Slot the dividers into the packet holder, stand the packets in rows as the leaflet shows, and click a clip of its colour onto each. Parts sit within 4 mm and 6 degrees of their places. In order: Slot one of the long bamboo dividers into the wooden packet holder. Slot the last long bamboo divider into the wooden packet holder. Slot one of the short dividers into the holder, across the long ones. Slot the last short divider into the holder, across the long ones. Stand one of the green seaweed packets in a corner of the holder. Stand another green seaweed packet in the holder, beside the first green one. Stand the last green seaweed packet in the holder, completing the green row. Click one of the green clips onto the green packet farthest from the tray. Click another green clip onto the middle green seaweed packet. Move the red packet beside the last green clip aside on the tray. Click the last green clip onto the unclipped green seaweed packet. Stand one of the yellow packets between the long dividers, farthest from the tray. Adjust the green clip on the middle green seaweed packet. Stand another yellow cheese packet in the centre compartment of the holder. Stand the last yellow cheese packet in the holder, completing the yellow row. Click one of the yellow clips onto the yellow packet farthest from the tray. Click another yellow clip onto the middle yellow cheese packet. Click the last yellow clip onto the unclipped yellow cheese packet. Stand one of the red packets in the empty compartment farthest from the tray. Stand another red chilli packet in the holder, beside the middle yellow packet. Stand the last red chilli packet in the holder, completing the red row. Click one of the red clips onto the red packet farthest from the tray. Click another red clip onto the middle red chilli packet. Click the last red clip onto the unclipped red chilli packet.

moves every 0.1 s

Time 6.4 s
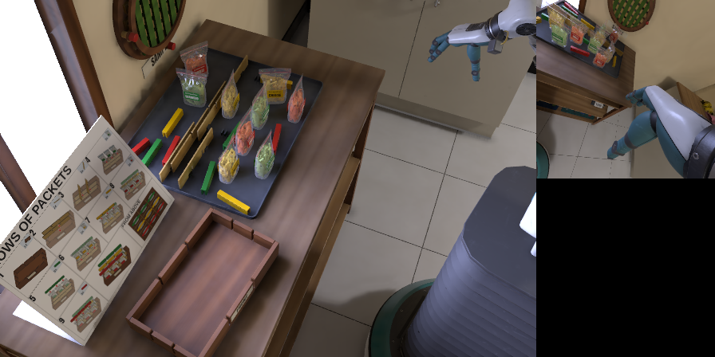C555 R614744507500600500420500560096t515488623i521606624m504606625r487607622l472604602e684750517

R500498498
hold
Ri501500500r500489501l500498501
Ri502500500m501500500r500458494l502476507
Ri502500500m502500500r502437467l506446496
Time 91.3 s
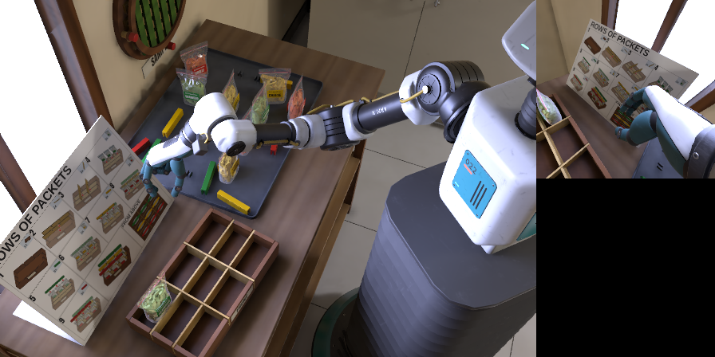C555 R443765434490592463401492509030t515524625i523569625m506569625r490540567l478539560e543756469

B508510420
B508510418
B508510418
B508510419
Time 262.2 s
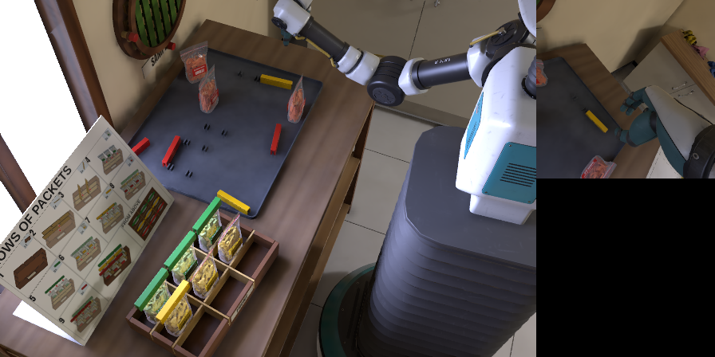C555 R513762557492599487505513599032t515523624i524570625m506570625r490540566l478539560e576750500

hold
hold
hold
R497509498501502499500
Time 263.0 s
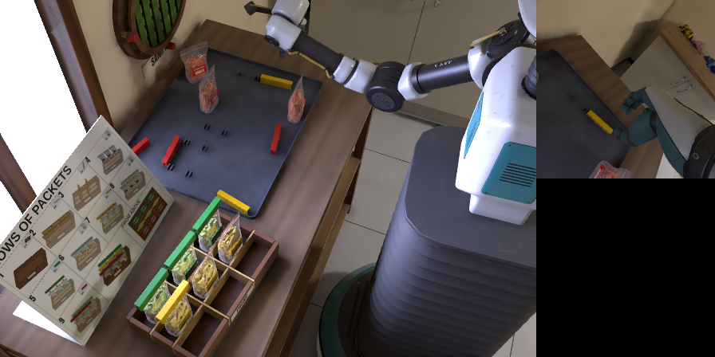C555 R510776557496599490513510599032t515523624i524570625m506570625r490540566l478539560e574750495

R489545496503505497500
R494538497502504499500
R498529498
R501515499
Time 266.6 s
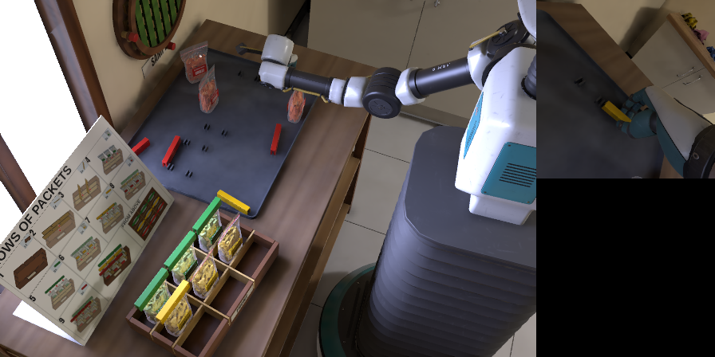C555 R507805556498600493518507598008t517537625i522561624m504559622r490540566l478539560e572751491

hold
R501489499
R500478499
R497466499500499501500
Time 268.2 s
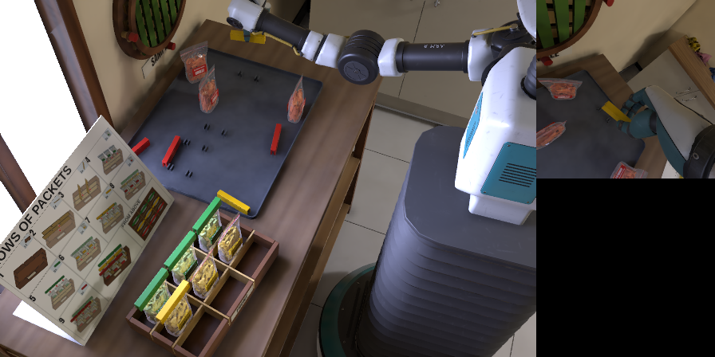C555 R487761556496599486506514599008t517537625i522561624m504559622r490540566l478539560e554725494

hold
hold
B500500501
B498498507
B496496516
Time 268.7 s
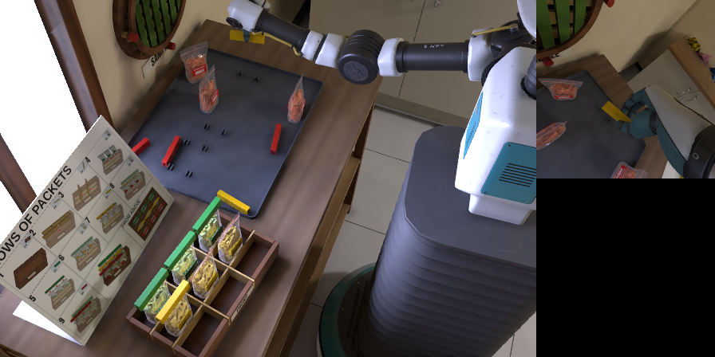C555 R487761555496599486506514599008t517537625i522561624m504559622r490540566l478539560e554725494

B495494525
B493492534
B491489542
B490487549
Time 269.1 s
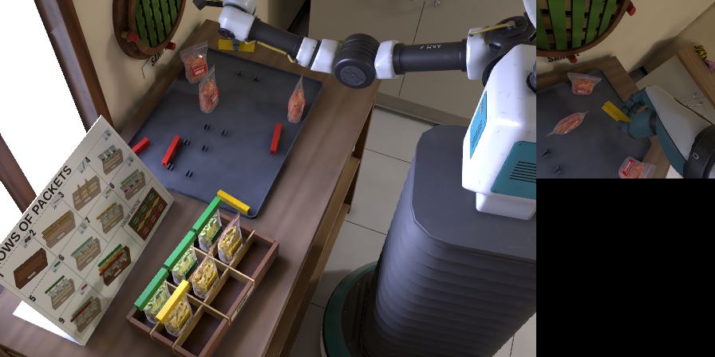C555 R479761547497599486498514599008t517537625i522561624m504559622r490540566l478539560e551725491

B489485557
B487484563
B486483569
B485481574
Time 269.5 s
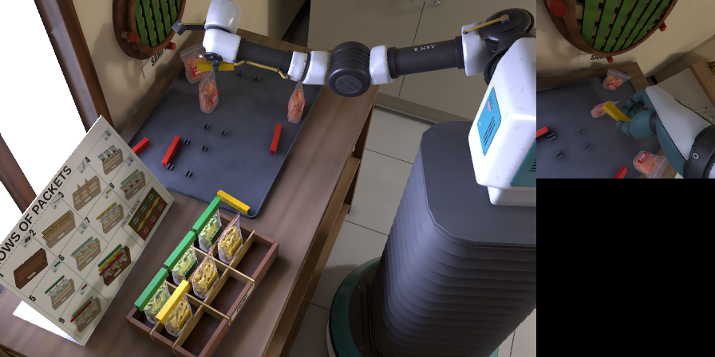C555 R465761524500599486479514597008t517537625i522561624m504559622r490540566l478539560e546725483

B484480579
B483479583
B483478585
B483477586
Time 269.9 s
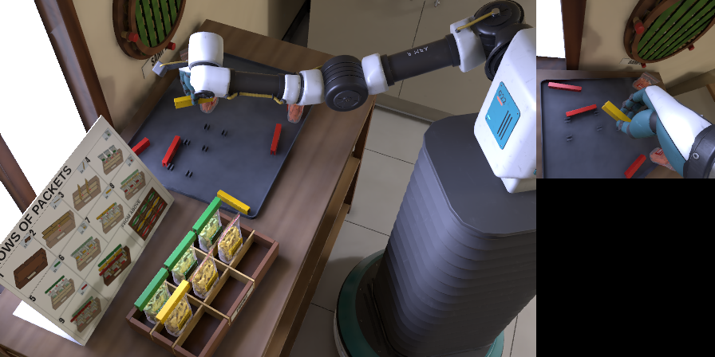C555 R453761493503599486457514589008t517537625i522561624m504559622r490540566l478539560e542725472

B483477586
B483478586
B483478586
B484479584
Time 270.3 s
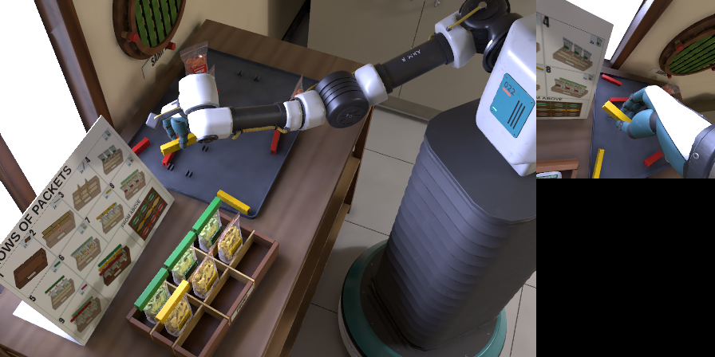C555 R449761458507599487436514576008t517537625i522561624m504559622r490540566l478539560e540725460

B484479581
B485480577
B485481572
B486483567
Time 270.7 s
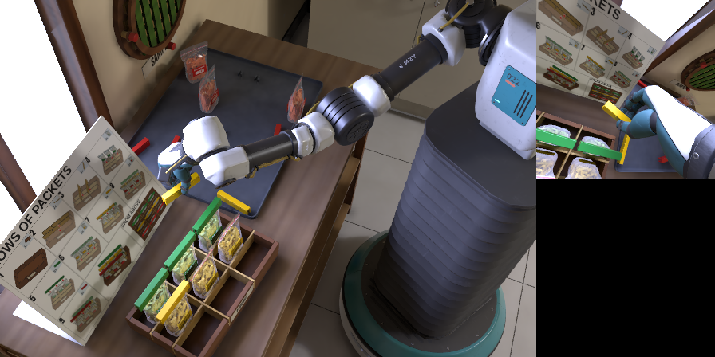C555 R453761427509599489421514560008t517537625i522561624m504559622r490540566l478539560e541725449

B487485561
B489487553
B491488546
B493490538
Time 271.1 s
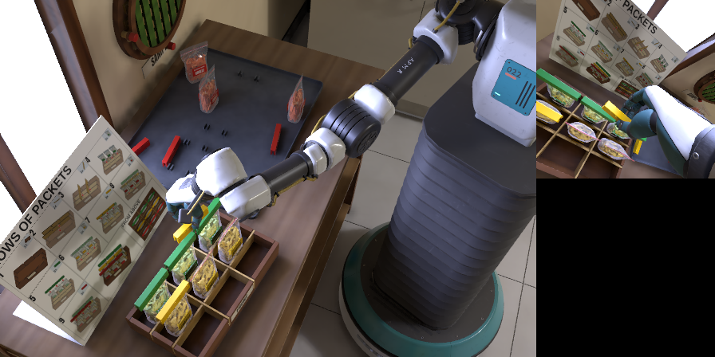C555 R460761405511599491413514547008t517537625i522561624m504559622r490540566l478539560e544725441

B494492530
B495495521
B497497513
hold
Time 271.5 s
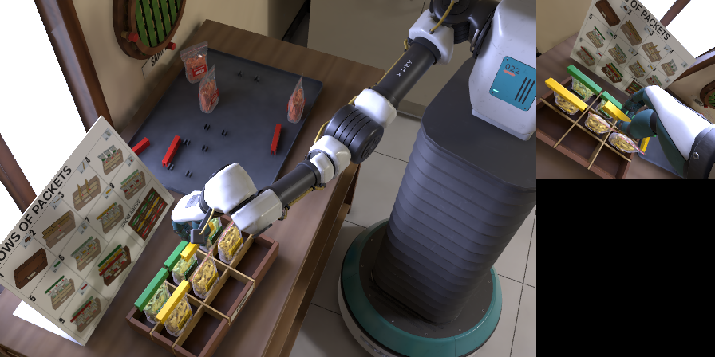C555 R464761396511599491410514540008t517537625i522561624m504559622r490540566l478539560e545725438

hold
hold
hold
hold
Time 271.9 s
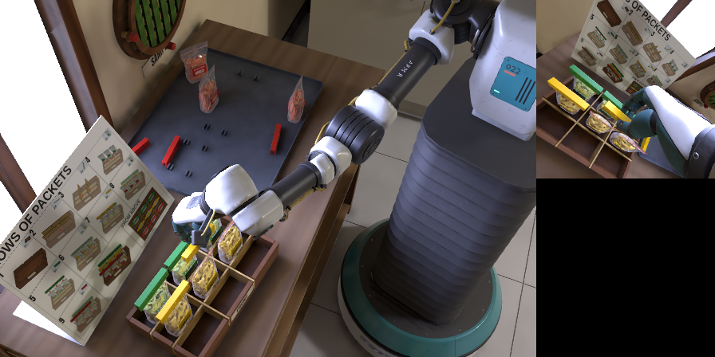C555 R464761396511599491410514540008t517537625i522561624m504559622r490540566l478539560e545725438

hold
hold
hold
R504496491500498500500
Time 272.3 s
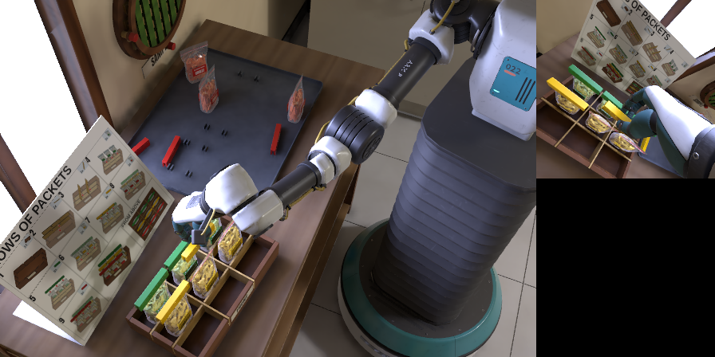C555 R464761396511599491410514540008t517537625i522561624m504559622r490540566l478539560e545725438

R505496483500497500500
R505503484
R504512492500499501500
R502512498
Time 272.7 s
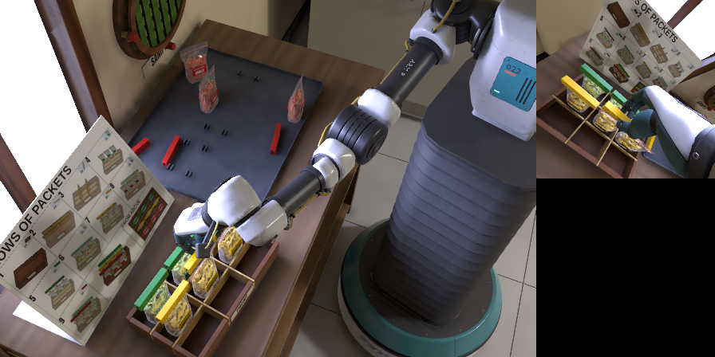C555 R465764391511599492408514538008t517537625i522561624m504559622r490540566l478539560e546722435

hold
hold
hold
hold
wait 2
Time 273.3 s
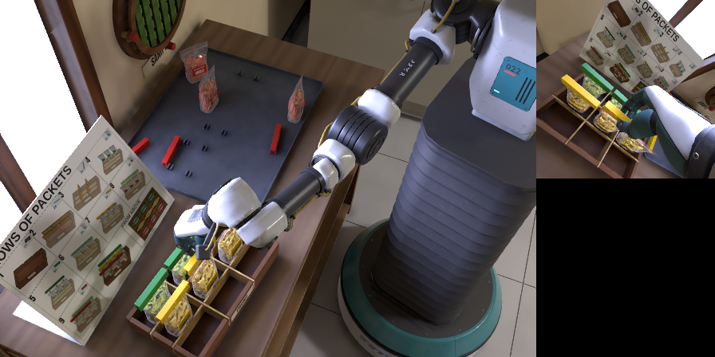C555 R465764391511599492408513538008t517537625i522561624m504559622r490540566l478539560e546722435

R503498501
hold
R503498500
hold
hold
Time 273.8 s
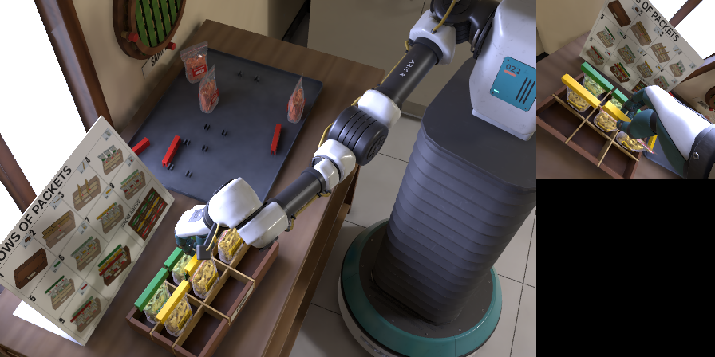C555 R465764391511599492408513538008t517537625i522561624m504559622r490540566l478539560e546723435

hold
R501504501
R501510501
R502513501499499500500
R502511501
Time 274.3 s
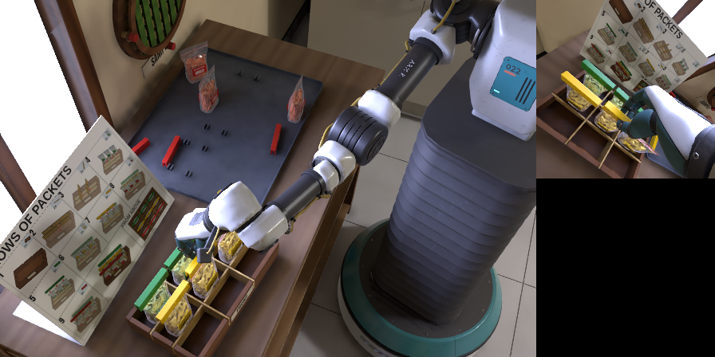C555 R465768391511599491408514537008t517537625i522561624m504559622r490540566l478539560e546724436

R501512501
R501514501
R502516500
R502515500
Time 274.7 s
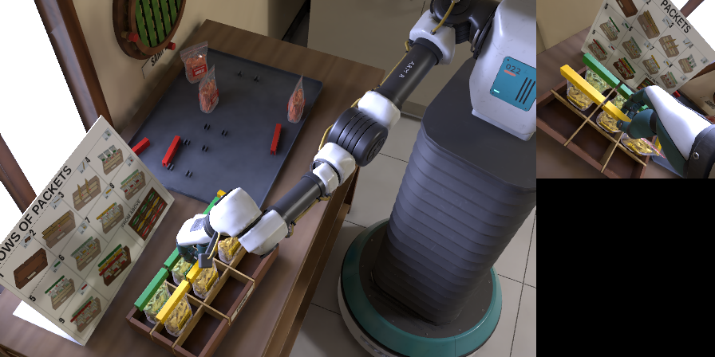C555 R465774391511599491408514537008t517537625i522561624m504559622r490540566l478539560e547725436

R503511501
R503511501
hold
R503509500501500499500
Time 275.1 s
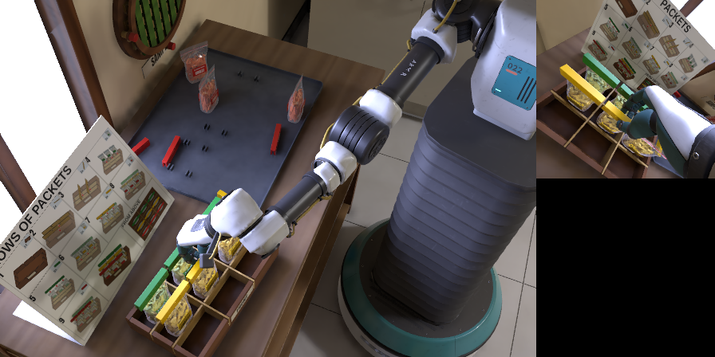C555 R464774391510599490408513537008t517537625i522561623m504558621r490540566l478539560e546724436

R503503500
R503497500
R503492500
R503487500
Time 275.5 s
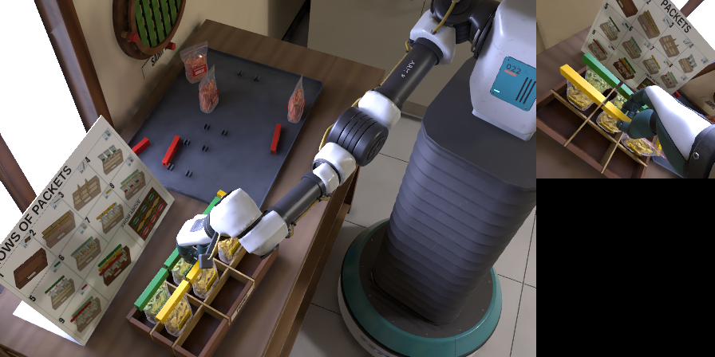C555 R465774391511599491408514537008t517537625i522561624m504559622r490540566l478539560e547725436

R503487501
hold
hold
hold
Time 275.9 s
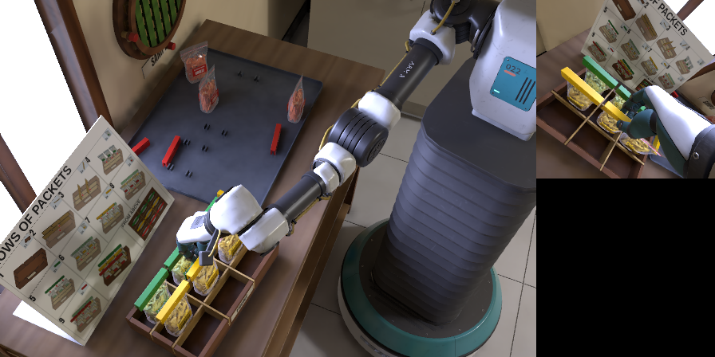C555 R465771391511599491408514537008t517537625i522561624m504559622r490540566l478539560e547725436

hold
hold
R501500501499501501500
R501503501
R501506501499501501500
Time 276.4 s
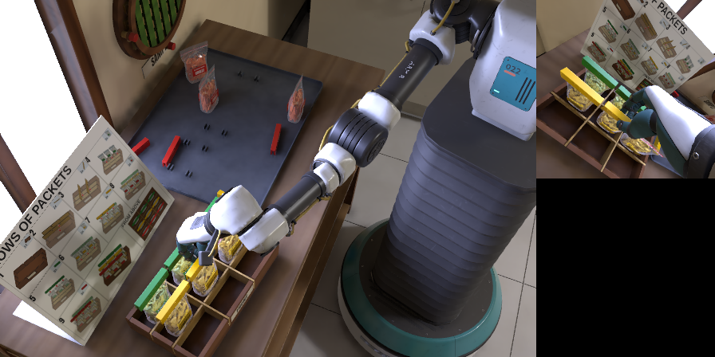C555 R465772391510599490408513537008t517537625i522561624m504559622r490540566l478539560e547726436

R502506501
hold
R502500500
hold
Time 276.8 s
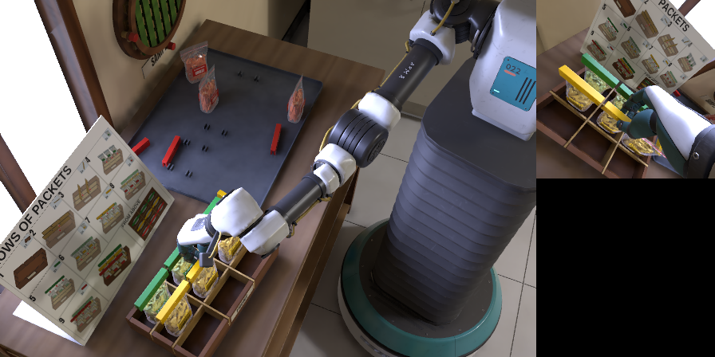C555 R465774391510599490408513538008t517537625i522561624m504559622r490540566l478539560e547726437

R502499500
hold
Rt500514496i499493498m500494497
Rt500501500i500499500m500499500
Rt500498500i500502500m500502500
Rt500496499i500504500m500504500
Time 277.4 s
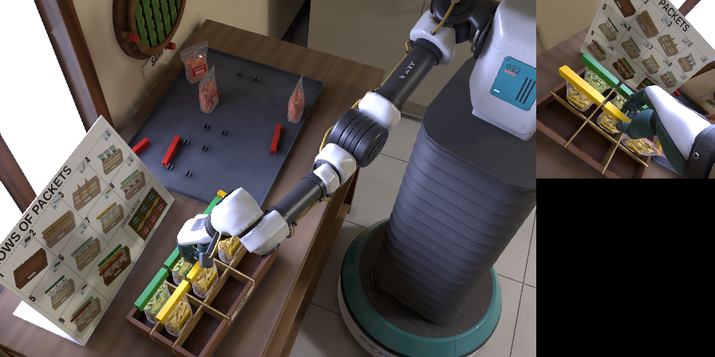C555 R465774391510599490408513538012t517535625i522563624m504560622r490540566l478539560e547726436

Rt499486499i500511501m500511502
Rt498486499i501513501m501513503
R502491501t498491500i501508501m501508503
R502479501t499498500i501500501m501502502
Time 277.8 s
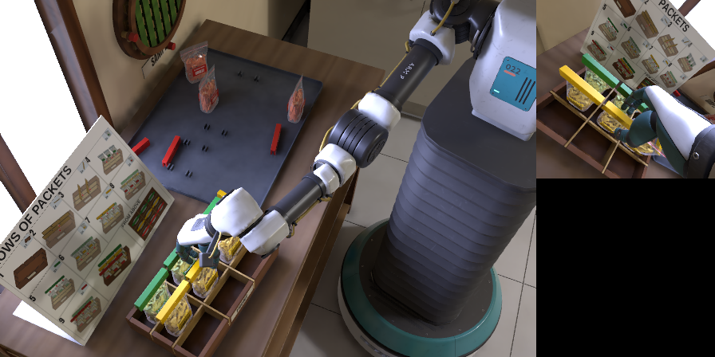C555 R465773391510599490408513538037t516522625i523575625m505572625r490540566l478539560e547727437

R501470500i501495500
R501468500i501496500m501498500
R502475501
R502487501
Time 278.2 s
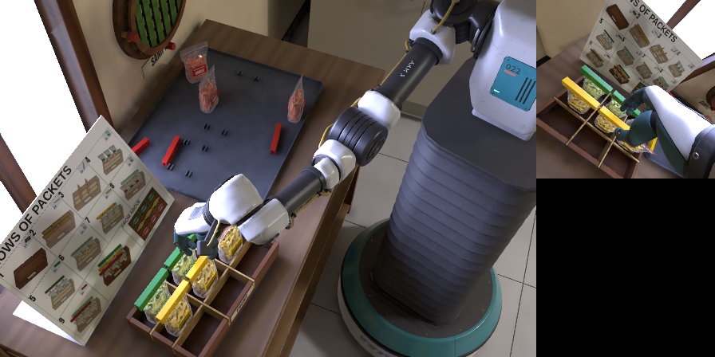C555 R465763391510599490408513538033t516522625i524571625m506571625r490540566l478539560e546724436

hold
hold
hold
hold
B502503496
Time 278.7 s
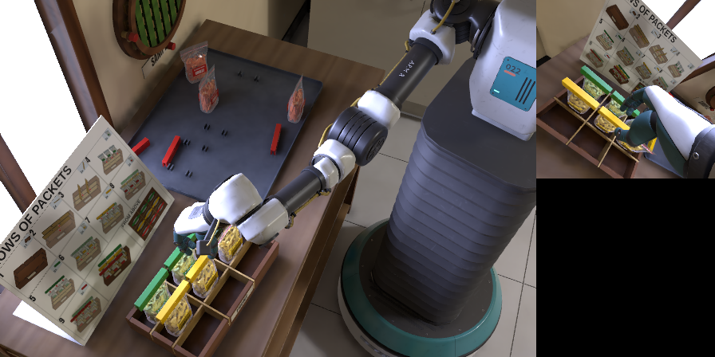C555 R465762391510599490408513538033t516523625i524570625m506570625r490540566l478539560e546724436

B507507489
B512513479
B517519471
B522524463
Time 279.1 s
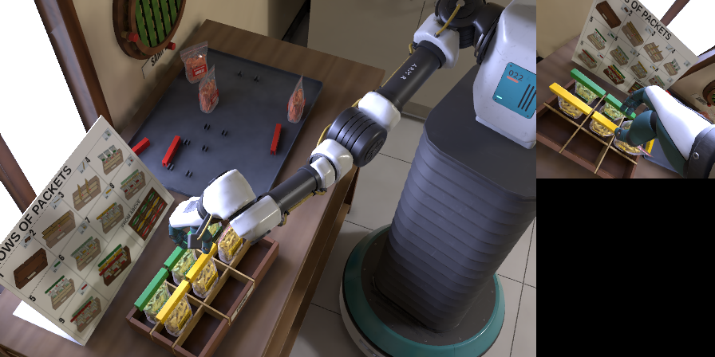C555 R461762395509599489411513544033t516523625i524570625m506570625r490540566l478539560e546724434

B527529455
B531533447
B535537440
B539540434
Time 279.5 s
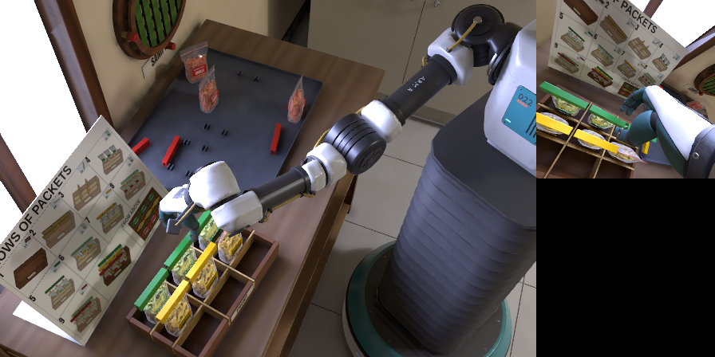C555 R456762402508599488418513555033t516523625i524570625m506570625r490540566l478539560e544724430

B543543429
B547547423
B549549420
B551551416
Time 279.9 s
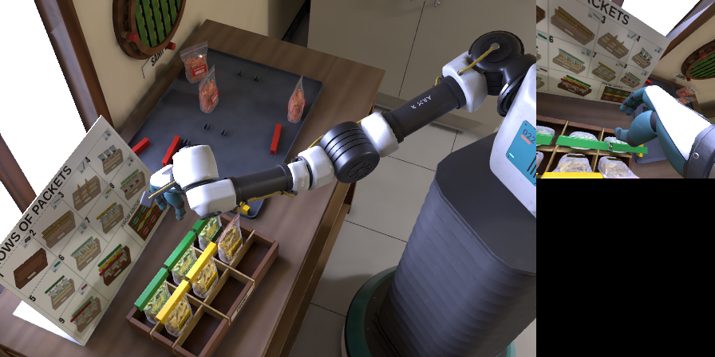C555 R447762418504599487434513574033t516523625i524570625m506570625r490540566l478539560e540724424

B552551415
B553553413
B553553412
B553552413
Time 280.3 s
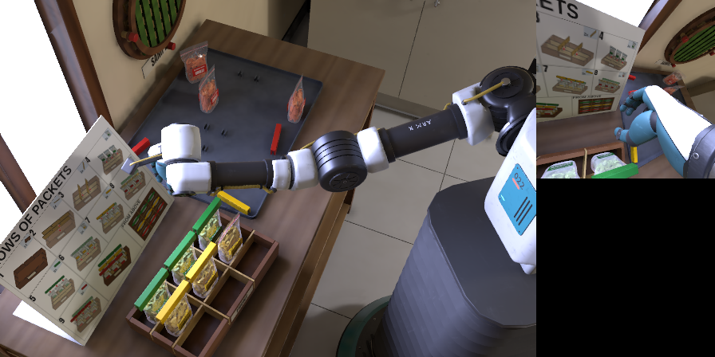C555 R443762436501599486454513588033t516523625i524570625m506570625r490540566l478539560e535723419

B552551415
B551551416
B548548421
B546547424
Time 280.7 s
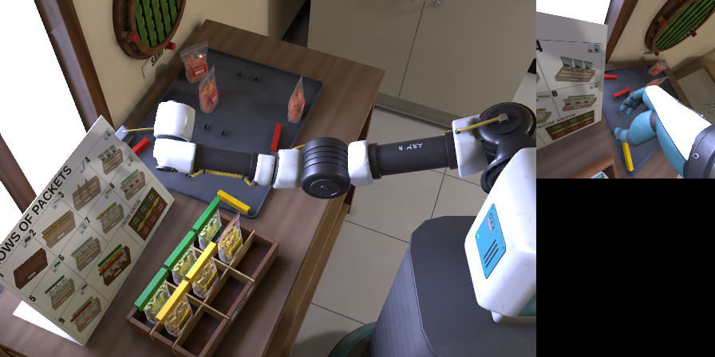C555 R443762451498599486473513595033t516523625i524570625m506570625r490540566l478539560e529724415

B543544429
B539540434
B536536440
R502498500 B531532447
